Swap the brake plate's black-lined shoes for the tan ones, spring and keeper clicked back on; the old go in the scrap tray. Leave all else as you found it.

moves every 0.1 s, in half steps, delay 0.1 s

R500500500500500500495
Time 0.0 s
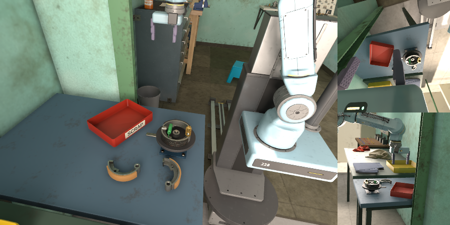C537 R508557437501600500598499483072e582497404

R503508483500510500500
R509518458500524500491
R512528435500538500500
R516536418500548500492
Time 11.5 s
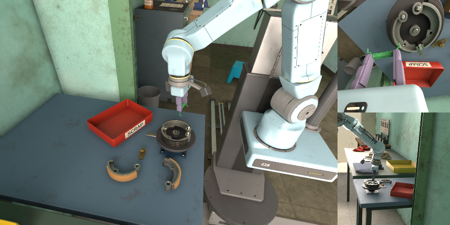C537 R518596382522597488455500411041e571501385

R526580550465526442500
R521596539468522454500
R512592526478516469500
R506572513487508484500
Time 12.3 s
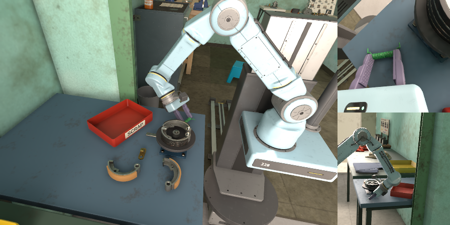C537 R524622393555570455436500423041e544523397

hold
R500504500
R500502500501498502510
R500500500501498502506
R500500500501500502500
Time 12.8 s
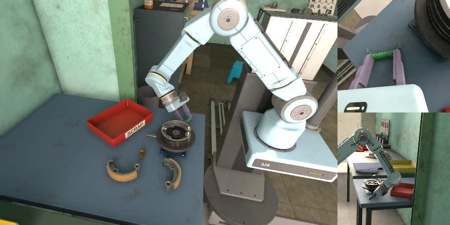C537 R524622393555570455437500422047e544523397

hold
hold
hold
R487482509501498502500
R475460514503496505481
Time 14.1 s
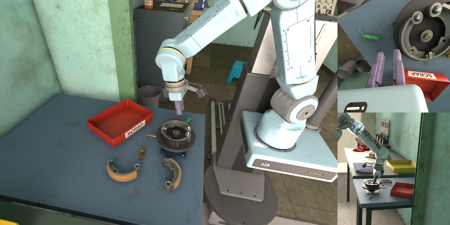C537 R517602380512599496475499403018e575500380

R495500482504486521500
hold
hold
hold
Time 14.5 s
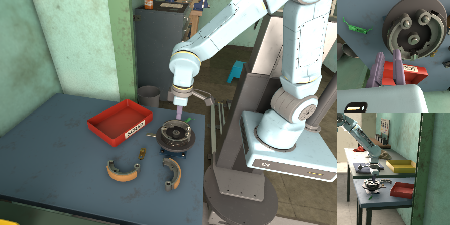C537 R516602377500600500484500401018e579498380

R502522499502500499500
R502540499501500497500
R501536502
R501518504
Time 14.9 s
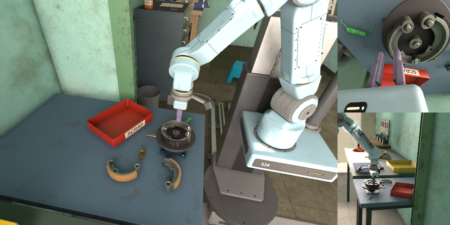C537 R516608377501600500484500401018e575500379

R501506502
hold
hold
R500500500502502499482
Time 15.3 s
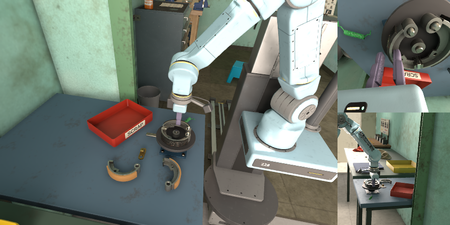C537 R516609377501600500484500401018e574501378

hold
R500500500500500500500
hold
hold
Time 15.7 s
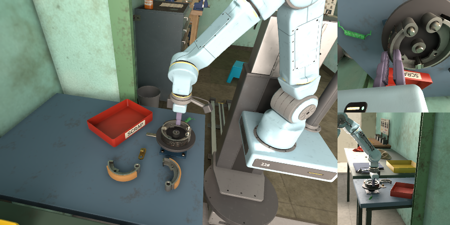C537 R516609377501600500483501401009e574501378

R500500500
hold
hold
R500476500
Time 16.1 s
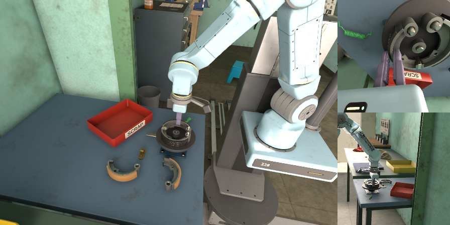C537 R516609377501600500483501402008e574501378

R500450500
R500432500
R495432503
R473448513
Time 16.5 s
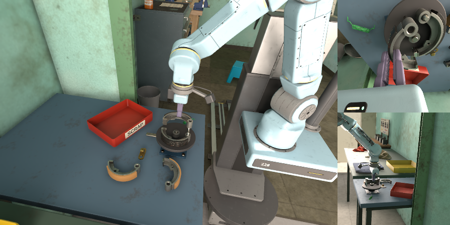C537 R516596377501600500483501401008e581497380

R447472525
R423492536e446522512
R415498541
R409500543499500503500
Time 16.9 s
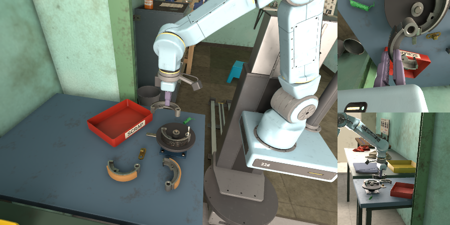C537 R501593385502600500483501401008e571501382

R407500541
R407500544
R407502544
R410502545501498502500
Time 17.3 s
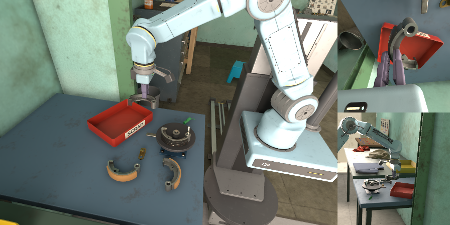C537 R480593394501600500483500401008e556512385

R413506542
R431532533
R457562518498500501500
R479580509
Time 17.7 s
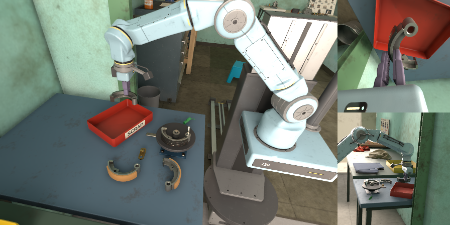C537 R465600401500600500484500401008e542524389

R492588503
R500576500
R500556500
R502538499
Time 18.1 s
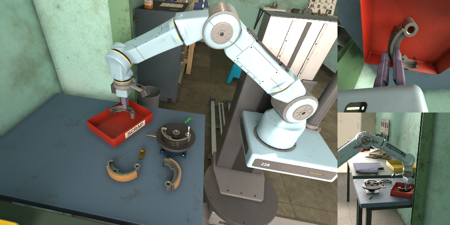C537 R465615401500600500484500401008e538529389

R500524500
hold
R500504500
hold
hold
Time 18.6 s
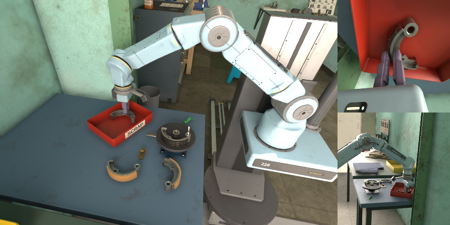C537 R465619401500600500484500401008e537531389

R500504500501500502510
R500504500501500502507
hold
R500500500500500500500
hold
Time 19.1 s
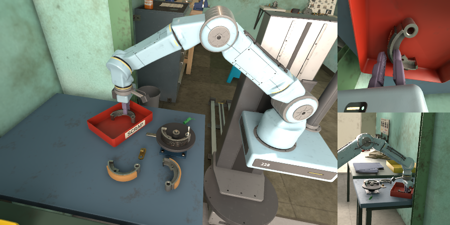C537 R465620401500600500484500401015e537531389

hold
R501474497
R501444494500502500503
R503424491500508500500
R511426483500516500500
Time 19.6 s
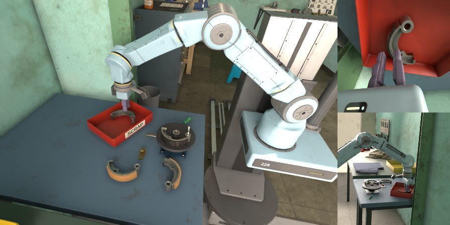C537 R465611400500600500483500401018e540527388

R532448458500528500500
R552480430500538500500
R561496415500544500500
R565500412499544498500
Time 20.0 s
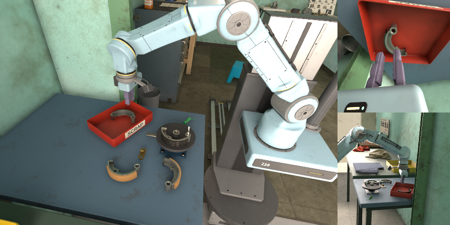C537 R473603389500600500461500408018e549518379

R565500410499546498500
R565502410500546500500
R567500409500546500500
R565500412499546498500
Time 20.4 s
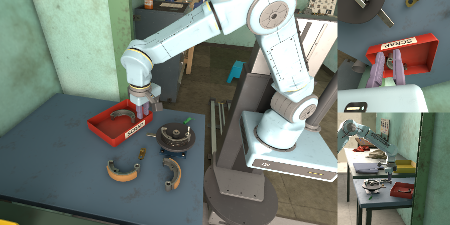C537 R487602370499600500431500427018e561511366

R566500411499546498500e551480457
R565500410500546500500
R565500412500546500500
R566504411499546498500
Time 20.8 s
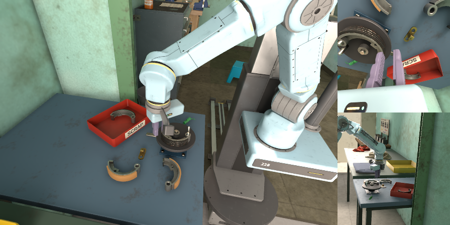C537 R502602350499600500410500456018e573508356

R559514418499544498500
R551528428499540498500
R531546456500528500500
R512552485500516500500
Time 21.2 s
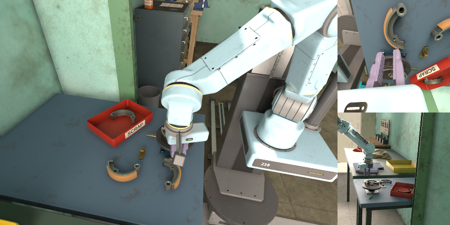C537 R513606335500600500402500483018e579508348

R503536498500508500500
R500512500
hold
hold
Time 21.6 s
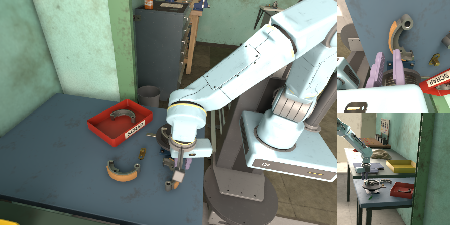C537 R515613333500600500400500491018e578511344

R498522501499498498500
R497540502
R498534504
R503516501498500501500
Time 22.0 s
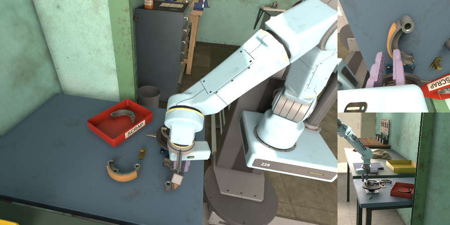C537 R514618333501600500400501490018e575513343

R503508501
hold
hold
R500498500500500500482
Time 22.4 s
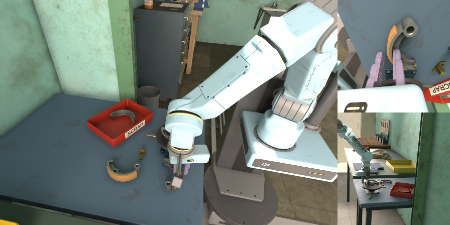C537 R515620334500600499400500490018e575513343

hold
hold
hold
hold
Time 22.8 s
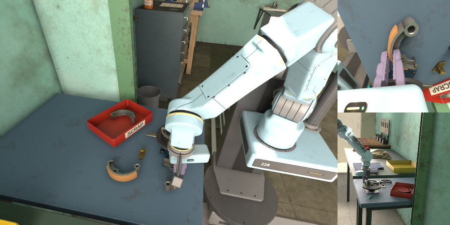C537 R515620334500600499400500490009e575513343

hold
hold
hold
R500474507500494500500
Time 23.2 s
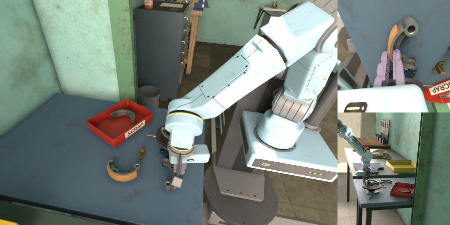C537 R515620334500600499400500490008e575513343

R501446516500484500500
R501422531500470500500
R501414545500458500500
R502420561500444500500
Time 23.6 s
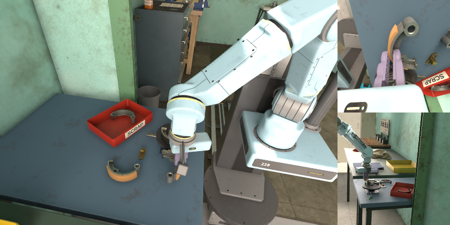C537 R515607338500600499404500474008e580505353

R501434575500434500500
R503460589500426500500
R502484599501418502500
R502504602503416501500
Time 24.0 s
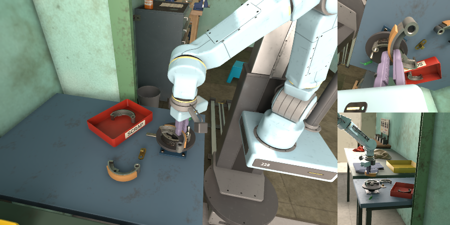C537 R515595356501600499430499429008e583499368

R503514596502420499500
R503518577500434500500
R502516558500452500500
R501510531501474502500
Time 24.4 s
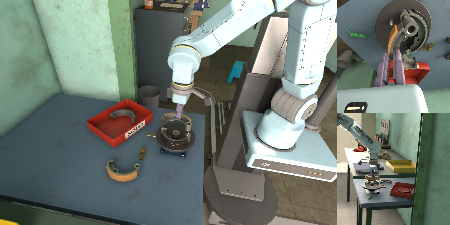C537 R516598375501600499477499403008e580498377

hold
R500500500502498499500
hold
R500500500500500500500
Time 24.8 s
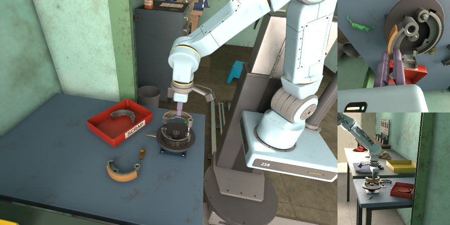C537 R516599377502600500485500401008e580498377

hold
hold
R500504500498504501500
R501508502497506499500
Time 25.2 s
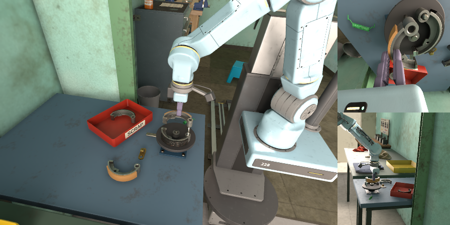C537 R516599377501600500484500401008e580498377

R501516502
R500524500
R499534498
R499540498
